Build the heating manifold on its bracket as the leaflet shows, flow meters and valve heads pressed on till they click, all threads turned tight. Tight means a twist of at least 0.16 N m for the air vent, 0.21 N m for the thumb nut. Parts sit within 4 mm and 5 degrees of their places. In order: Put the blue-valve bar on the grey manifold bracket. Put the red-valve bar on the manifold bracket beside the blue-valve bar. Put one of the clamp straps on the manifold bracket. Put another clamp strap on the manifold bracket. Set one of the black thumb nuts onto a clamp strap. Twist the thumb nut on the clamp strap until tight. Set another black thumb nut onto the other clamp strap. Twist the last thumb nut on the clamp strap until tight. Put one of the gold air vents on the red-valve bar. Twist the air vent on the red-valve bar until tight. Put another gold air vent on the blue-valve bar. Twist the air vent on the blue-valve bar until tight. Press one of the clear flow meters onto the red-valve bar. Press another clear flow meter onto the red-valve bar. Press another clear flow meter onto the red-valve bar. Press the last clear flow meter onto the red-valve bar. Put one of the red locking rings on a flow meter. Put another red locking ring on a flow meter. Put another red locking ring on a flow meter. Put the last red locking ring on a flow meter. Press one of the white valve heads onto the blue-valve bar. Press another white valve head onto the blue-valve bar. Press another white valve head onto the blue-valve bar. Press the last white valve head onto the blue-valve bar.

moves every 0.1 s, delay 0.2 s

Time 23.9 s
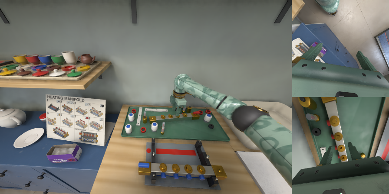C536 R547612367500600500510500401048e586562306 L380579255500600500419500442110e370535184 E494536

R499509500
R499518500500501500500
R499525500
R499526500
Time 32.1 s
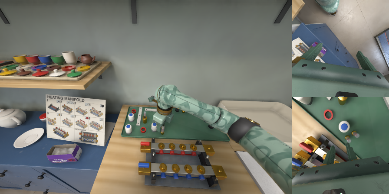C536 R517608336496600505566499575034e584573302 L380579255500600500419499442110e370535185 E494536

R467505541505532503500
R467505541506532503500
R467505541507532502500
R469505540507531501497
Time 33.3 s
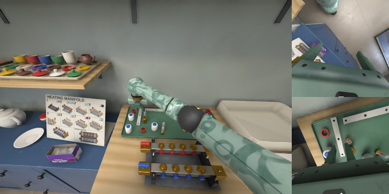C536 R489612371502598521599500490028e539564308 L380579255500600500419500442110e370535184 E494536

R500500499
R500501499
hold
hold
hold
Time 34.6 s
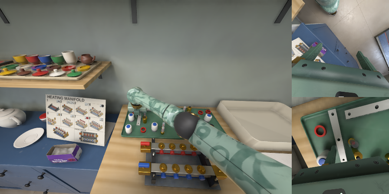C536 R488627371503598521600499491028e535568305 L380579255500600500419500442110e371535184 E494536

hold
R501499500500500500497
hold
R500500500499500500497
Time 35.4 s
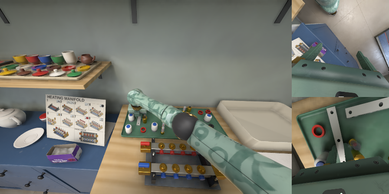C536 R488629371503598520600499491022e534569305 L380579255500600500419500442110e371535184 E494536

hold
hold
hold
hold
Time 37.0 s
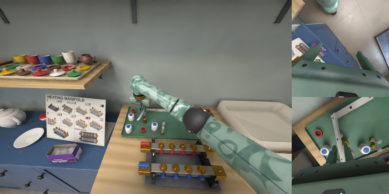C536 R496606364506599515592501462019e547566309 L380579255500600500419500442110e371535184 E494536

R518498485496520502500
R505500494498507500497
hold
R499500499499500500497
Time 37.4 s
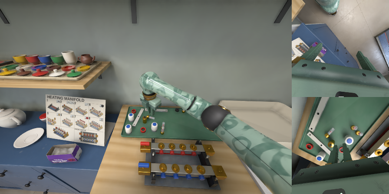C536 R507602354506600507565501424016e561565310 L380579255500600500419500442110e370535184 E494536

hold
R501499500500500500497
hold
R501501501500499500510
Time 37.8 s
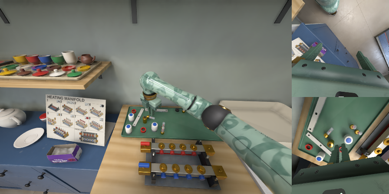C536 R507602354506600505564500424009e562565310 L380579255500600500419500442110e370535184 E494536

R508506507498493502500
R515510515497487503514
R520513520497484503500
R520514520497483502511
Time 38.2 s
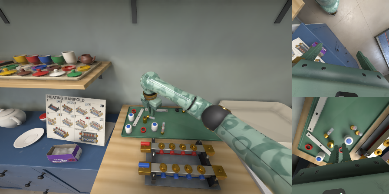C536 R509603355505600505567500426013e562566310 L380579255500600500419500442110e371535185 E494536

R519513519497484502500
R516510516497487502500
R510505509499492501500
R503501503
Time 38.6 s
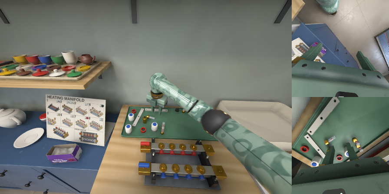C536 R517609363501600501583500444038e562570308 L380579255500600500419500442110e371535184 E494536

hold
hold
B501500502
B504502513
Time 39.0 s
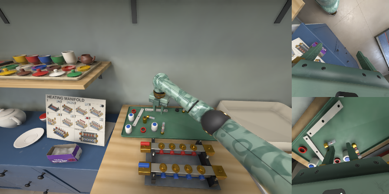C536 R519610365500600500586500450038e562570308 L380579255500600500419500442110e371535185 E494536

B509505530
R499500500 B514508546
B516509552
B515508549
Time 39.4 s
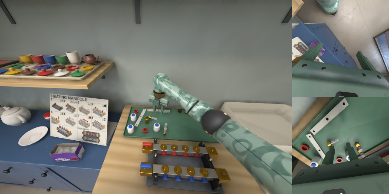C535 R519610366500600500586501450038e561570309 L379579255499600500419499442110e370535185 E494536

B510506536
hold
hold
hold
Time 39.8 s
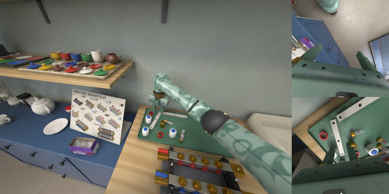C536 R519611365500600500586500450038e562570308 L380579255500600500419500442110e371535184 E494536

hold
hold
hold
hold
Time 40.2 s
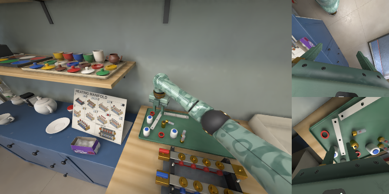C536 R519610365500600500586500450038e562570308 L380579255500600500419500442110e370535184 E494536

hold
hold
hold
E490504
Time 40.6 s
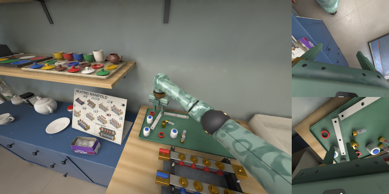C536 R519610365500600500586500450038e562570308 L380579255500600500419500442110e370535184 E494536

E464514
E431528
E401540
E388545
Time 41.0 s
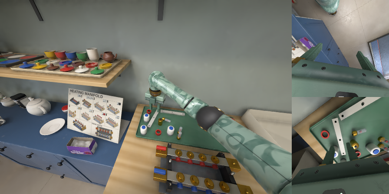C537 R509610367500600500590500456038e556569313 L378579247500600500423500436110e374535176 E489537

E394542
E422531
hold
hold
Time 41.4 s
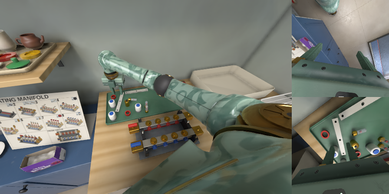C547 R449606360500600500600500499038e515566332 L382575196500600500458500409110e409531130 E464547

hold
hold
hold
hold
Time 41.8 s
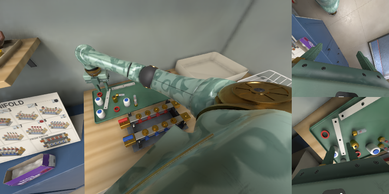C550 R436606355500600500600500509038e504565334 L387574184500600500468500405110e421530121 E458550

hold
R500511499
R500523498
R500531498
R500532499500501500500
R501531499
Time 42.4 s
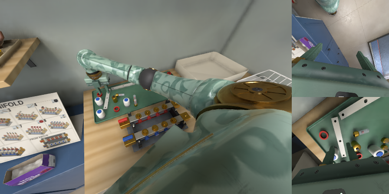C550 R436612355500600500600500509038e504567333 L387574184500600500468500405110e421530121 E458550

R501527499500500500500
R500515500
R500505500
hold
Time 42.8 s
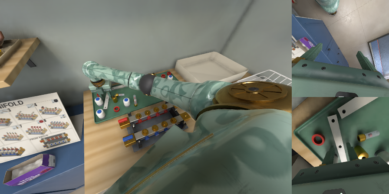C550 R436624354500600500600500509038e504572330 L387574184500600500468500405110e421530121 E458550

R501500500500500500497
hold
R500500500500500500497
hold
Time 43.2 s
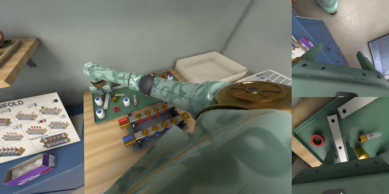C550 R436625354500600500600500509035e504573329 L387574184500600500468500405110e421530121 E458550

R501499500500500500497
hold
R500500500500500500497
hold
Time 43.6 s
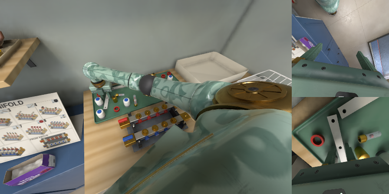C550 R436624354500600500600500509029e504573329 L387574184500600500468500405110e421530121 E458550

R500499500500500500497
hold
R501499500500500500497
hold
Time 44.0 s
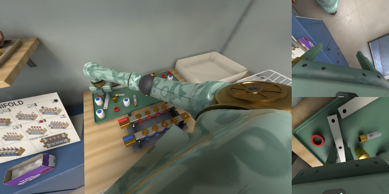C550 R436624354500600500600500509023e504573329 L387574184500600500468500405110e421530121 E458550

R500500500500500500497
R500500500
hold
hold
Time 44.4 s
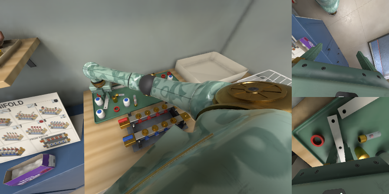C550 R436624355500600500600500509022e504573329 L387574184500600500468500405110e421530121 E458550

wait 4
R501487499
R502472497
R507459492500499501500
R514455485500498500500
R522461475500496500500
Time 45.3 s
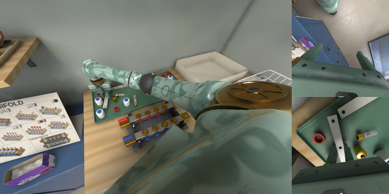C550 R436619354500600500600500509022e505571331 L387574184500600500468500405110e421530121 E458550

R529471467499495499500
R534482461499494499500
R536488459499494499500
R537491458499494499500
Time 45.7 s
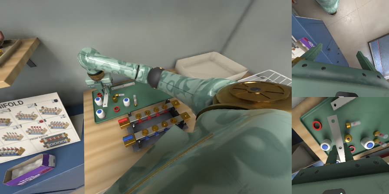C550 R444604344499600501599501514022e515569338 L387574184500600500468500405110e421530121 E458550

R537492458498494499500
R538492457498494499500e522493508
R537491457499494499500
R537491457499494499500
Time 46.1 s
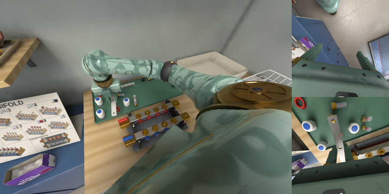C550 R459599327499600501597501522022e527565343 L387574184500600500468500405110e421530121 E458550

R537492458499494499500
R536495460499494499500e508494503
R532500464499494499500
R522511475
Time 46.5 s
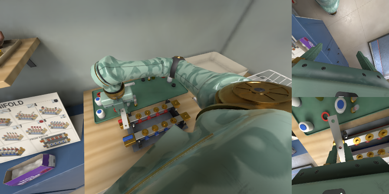C550 R474596310499600501595500530022e534561346 L387574184500600500468500405110e421530121 E458550

R512518486499498500500
R504514495
R501505499
hold
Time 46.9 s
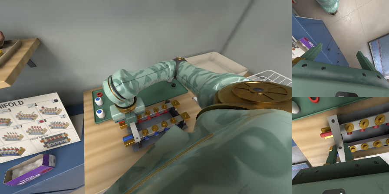C550 R483600299500600500593500536022e536564345 L387575184500600500468500405110e421531121 E458550

hold
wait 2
R501501500
R502503501
R502505501
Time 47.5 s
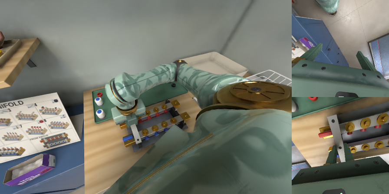C550 R484602299500600500593500536022e537566345 L387575184500600500468500405110e421531121 E458550

R501507501
R501511500
R501514500
R500516499
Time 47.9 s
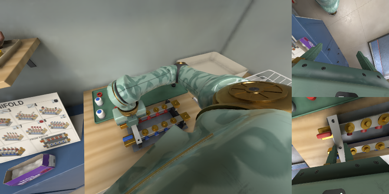C550 R484604299500600500593500536022e538567344 L387575184500600500468500405110e421531121 E458550

R500513499
R500507500
hold
hold
